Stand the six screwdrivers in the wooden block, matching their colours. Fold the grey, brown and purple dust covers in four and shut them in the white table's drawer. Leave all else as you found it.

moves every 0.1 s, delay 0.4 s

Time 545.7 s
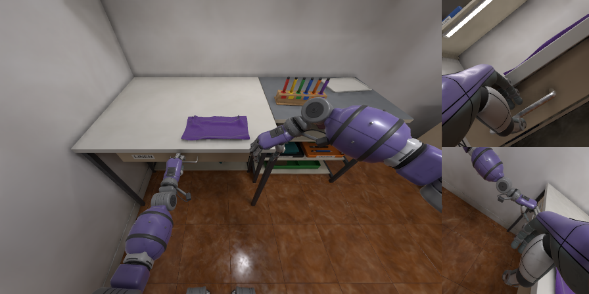C548 R542607334500600500400500500040t515519624i521575625m504574625r488575622e606555276 L455647357500570572500572430023t514472624i524434625m506434625r490460566e449605237 E500549

L500504504
L500504504
L500504504
L500502503
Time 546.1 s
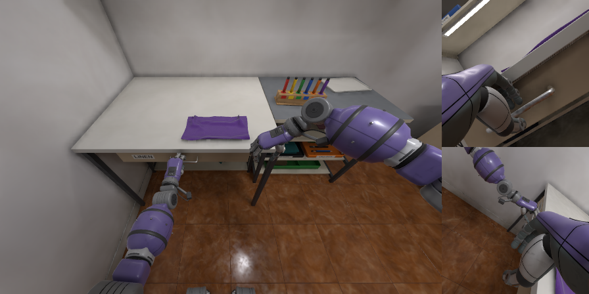C548 R542607334500600500400500500040t515519624i521575625m504574625r488575622e606555276 L455649359500570572500572430023t514472624i524434625m506434625r490460566e448604240 E500549

hold
Lm500500501
hold
Lt501497500i500501500m500501501
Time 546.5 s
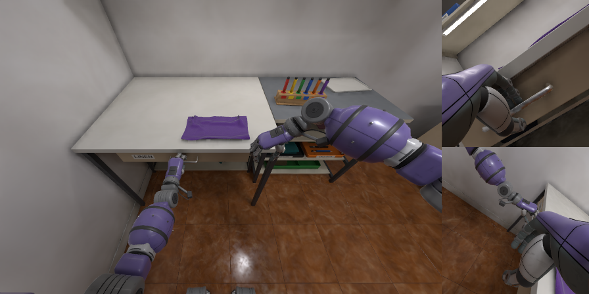C548 R542607334500600500400500500040t515519624i521575625m504574625r488575622e606555276 L455650360500570572500572430023t514472624i524434625m506434625r490460566e448604242 E500549

Lt501494500i500504500m500505500
Li500505500m500506500
Lt500495500i500505500m500506499
Lt500496500i500505500m500506500
Lt500496500i500505500m500506500
Lt500496500i500505500m500505500
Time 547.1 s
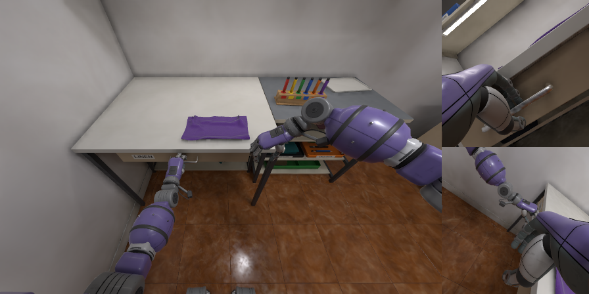C548 R542607334500600500400500500040t515519624i521575625m504574625r488575622e606555276 L455650360500570572500572430015t515468624i524438625m506438626r490460566e448604242 E500549

Lt500496500i500505500m500506500
Lt500496500i500505500
Lt500495500i499501500m500500499
Lt500495498i499504499m500504498
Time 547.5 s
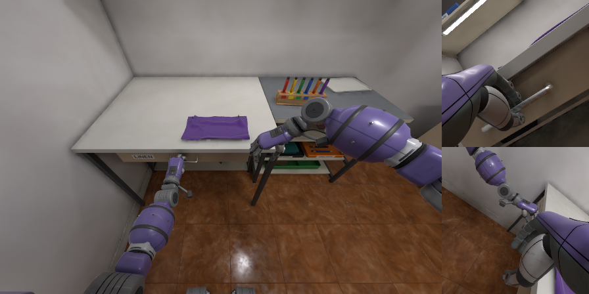C548 R542607334500600500400500500040t515519624i521575625m504574625r488575622e606555276 L455650360500570572500572430004t515463624i524444625m506445626r490460566e448604242 E500549

Lt502478490i497512495m499512493r500500498
Lt505464479i495521490m498520488r500500497
L500500499500500501500t506459473i494524487m497522485
Lt506462475m497520487r500500497
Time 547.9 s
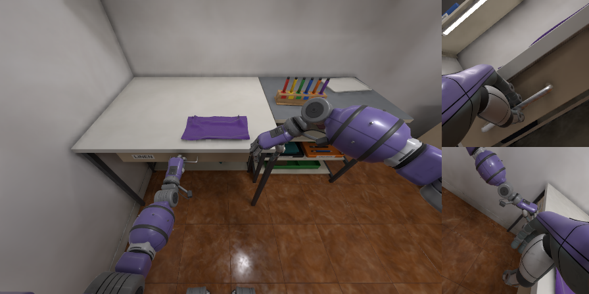C548 R542607334500600500400500500040t515519624i521575625m504574625r488575622e606555276 L455650360500570572500572430000t515460625i524445626m507447626r490460566e448604242 E500549

Lt506463476r500500497
hold
Li495523488r500499497
hold
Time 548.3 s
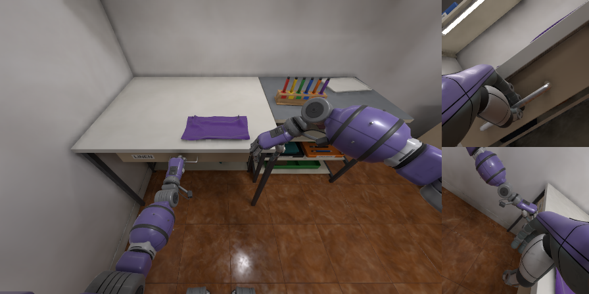C548 R542607334500600500400500500040t515519624i521575625m504574625r488575622e606555275 L455651360500570571499571430000t516455622i523447625m506451624r490460563e448604242 E500549

hold
L500496493t505464477r500499498
L500496486
L500497478t506463475i495523488r500499498
L500496471
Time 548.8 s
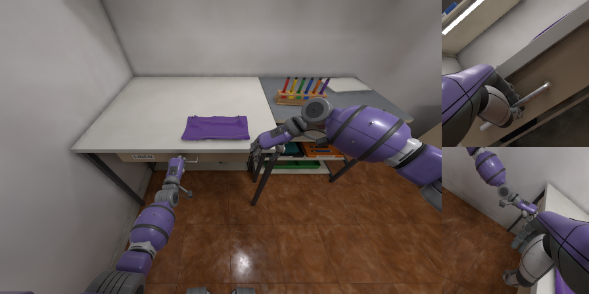C548 R542607334500600500400500500040t515519624i521575625m504574625r488575622e606555275 L455651361500570571499571430000t516455622i523447625m506451624r490459559e448604242 E500549

L500496468
L500496468
L500496468
L500496469
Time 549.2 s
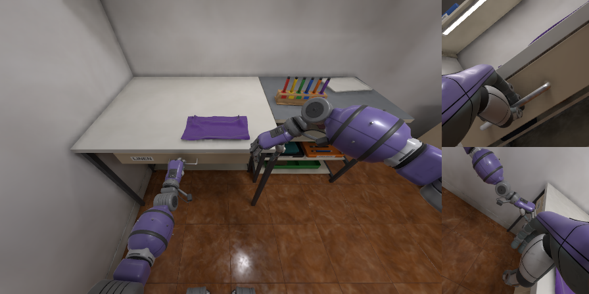C549 R542607334500600500400500500040t515519624i521575625m504574625r488575622e606555275 L455651354500570571500571430000t516455622i523446625m506451625r490458556e449605236 E500549

L500497468
L500497468
L500496468
L500496468
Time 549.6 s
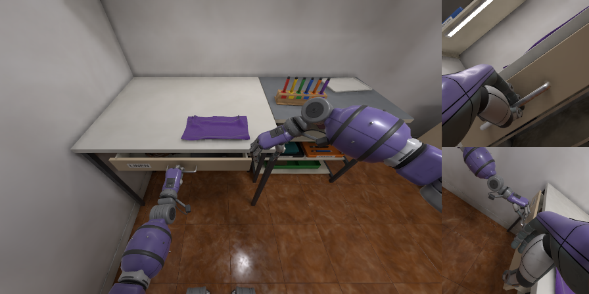C549 R542607334500600500400500500040t515519624i521575625m504574625r488575622e606555275 L455651344500570571500571430000t516455622i523446625m506451625r490457556e449605225 E500549

L500497468
L500497468
L500497467
L500497467
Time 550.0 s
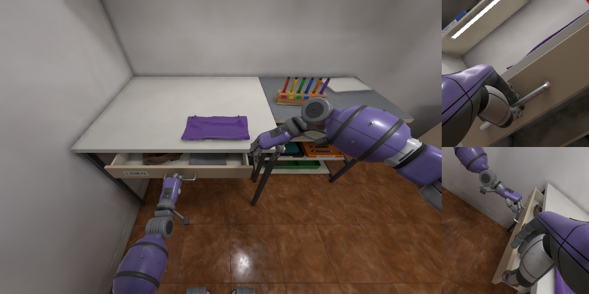C549 R542607334500600500400500500040t515519624i521575625m504574625r488575622e606555275 L455651333500570571500571430000t516455622i523446625m506451625r490457556e448604214 E500549

L500497468
L500497468
L500497467
L500497467
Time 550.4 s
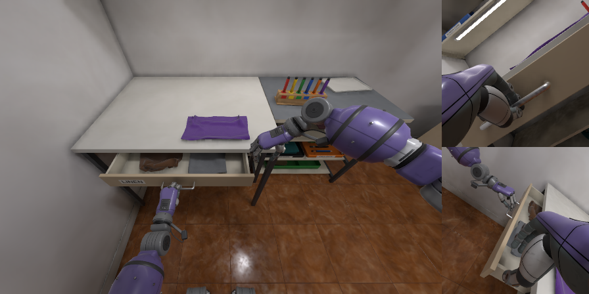C549 R542607334500600500400500500040t515519624i521575625m504574625r488575622e606555275 L455651322500570571500571430000t516455622i523446625m506450625r490457556e448602205 E500549

L500497467
L500497468
L500497468
L500497468
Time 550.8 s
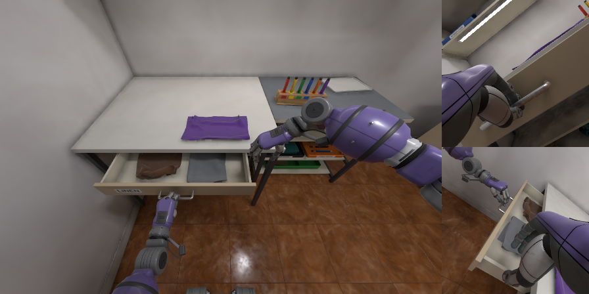C549 R542607334500600500400500500040t515519624i521575625m504574625r488575622e606555275 L455651311500570571500571430000t516454622i523446625m506451625r490457556e447598196 E500549

L500497468
L500497468
L500497467
L500497467
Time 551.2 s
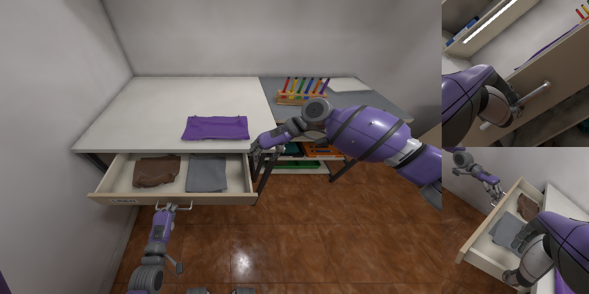C549 R542607334500600500400500500040t515519624i521575625m504574625r488575622e606555275 L455651300500570571500571430000t516454622i523446625m506451625r490457556e446594188 E500549

L500498469
L500498473
L500497477
L500497482
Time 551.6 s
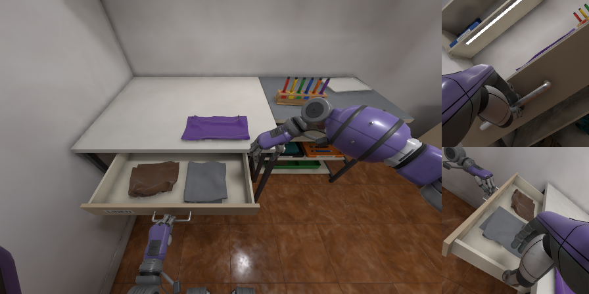C549 R542607334500600500400500500040t515519624i521575625m504574625r488575622e606555275 L455651289500570571500571430000t516454622i523446625m506451625r490457556e446589181 E500549

L500497486
hold
hold
hold
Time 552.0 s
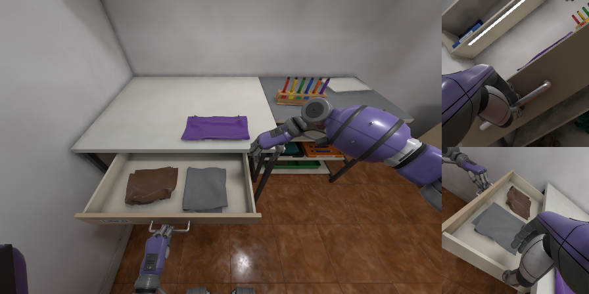C549 R542607334500600500400500500040t515519624i521575625m504574625r488575622e606555275 L455651283500570571500571430000t516454622i523446625m506451625r490457556e445586177 E500549

L500498495
L500498496t504471484i496518492m499515491
L500497496t501490496i499506498m500505497
Lt500501500i499499500m500499500
L501498496500500500500t499501500m500498500
Lt499502499i498499499m500499499
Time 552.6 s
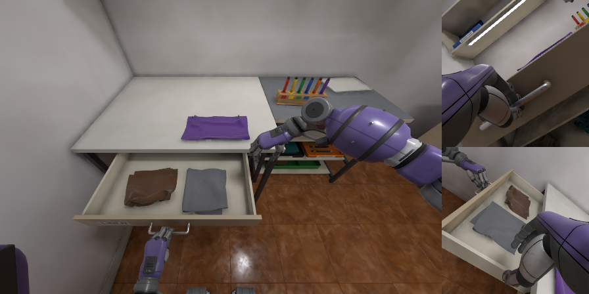C548 R542607334500600500400500500040t515519624i521575625m504574625r488575622e606555275 L455652282500570572500572430000t516454622i523446625m506451624r490457556e445586177 E500549

Li499499499m500499499
Lt499506500i499496499m500494499r500501501
Lt499515502i500490500m500486499r500501505
Lt499515502i500489499m500485499
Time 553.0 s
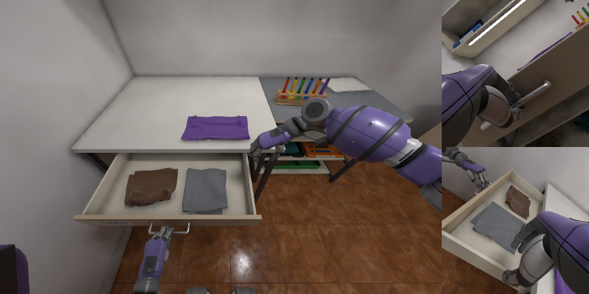C548 R542607334500600500400500500040t515519624i521575625m504574625r488575622e606555276 L455651282500570571500571430000t516457623i524443626m506448626r490457556e445586177 E500549

Lt500509502i500494500r500501506
Lt500503501i500499500m500498500r500501505
Lm500502501r500501504
Lm500503501
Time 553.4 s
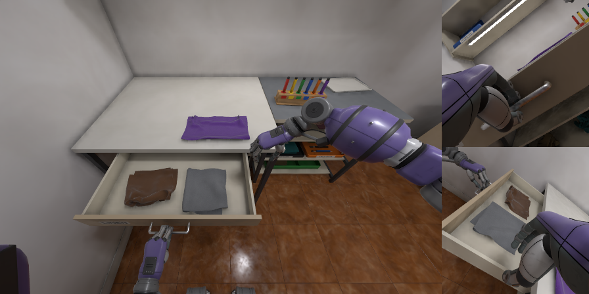C548 R542607334500600500400500500040t515519624i521575625m504574625r488575622e606555276 L455651282500570571500571430015t515466623i523436625m506437625r490459559e445586177 E500549

Li500501500r500500501
hold
hold
R494500500 L500491493
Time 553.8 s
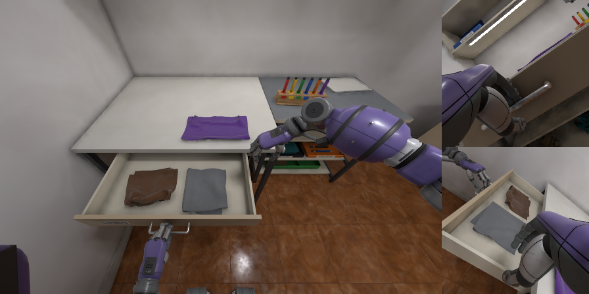C548 R542607334500600500400500500040t515519624i521575625m504574625r488575622e606555276 L455651282500570571500571430025t515472624i523433625m506432625r490460565e445586177 E500549

R487500499500499500500 L500480486t500503500i500497500m500498500
R480500499500498500500 L500469485498503500500m500497500
R477500499500498500500 L499461491495506500500m500498500
R475500499500498500500 L498461500494509502500t500506500i500494500m500494500
R475500499500498500500 L499465508494511505500t500506500
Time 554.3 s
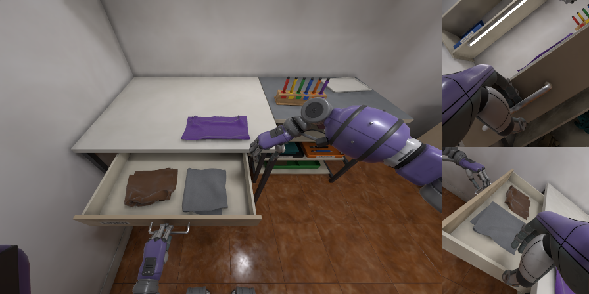C548 R540607334500600500400500500040t515519624i521575625m504574625r488575622e605555277 L455648280500570571500571430024t515472625i523434625m506433625r490460566e445582173 E500549

R475500499500498500500 L500474516494512509500
R476500499500498500500 L500483521494512511500
R475500499500497500500 L500486524494512512500
R475500499 L499487524494512512500
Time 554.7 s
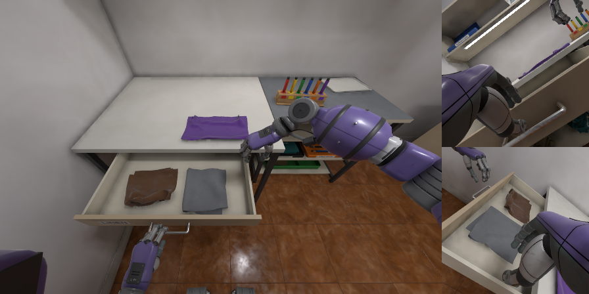C548 R530607334500600500400500497040t515519624i521575625m504574625r488575622e599557281 L455632277505575566490566425034t515477625i523428625m506428626r490460566e436572166 E500549

R476500499500498500500e486500510 L499487524494512511500
R476500499500498500500e486499510 L500487526494513510500e463511537
R475500499500498500500 L500489531493514509500e457510550
R475501499500498500500 L499490535492514507500
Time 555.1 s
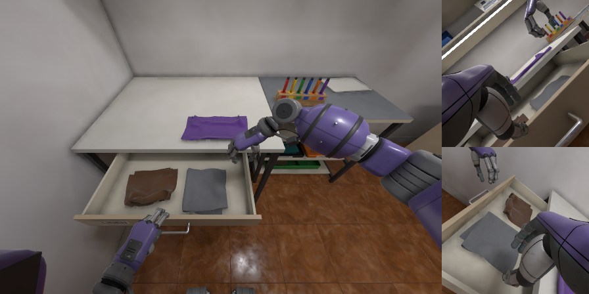C548 R519607333500600500400500493040t515519624i521575625m504574625r488575622e593559285 L455625286503582557466555423040t515481625i523426625m506426626r490460566e424575174 E500549

R475500500501498500500 L498490538491515506500
R476500499500498500500 L498491537491515506500
R476500499500498501500 L498490537491514506500
R476500499500498501500 L498490537491514506500e478481567
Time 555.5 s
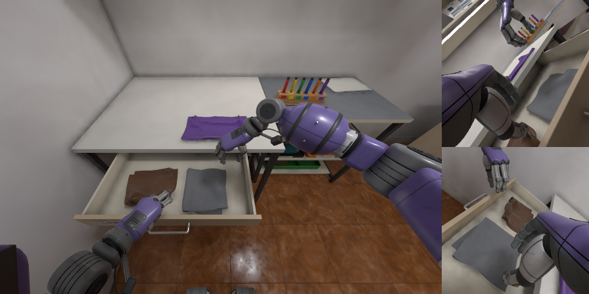C548 R508607332500600500400500490040t515519624i521575625m504574625r488575622e586559290 L454620299501588548444540428040t515481625i523426625m506426626r490460566e405579196 E500549

R476500499500498500500 L498490537491514506500
R475500499500498500500 L498489540492515506500
R475500499500498500500 L498489543491515504500
R475500499500498500500 L498489546491515502500
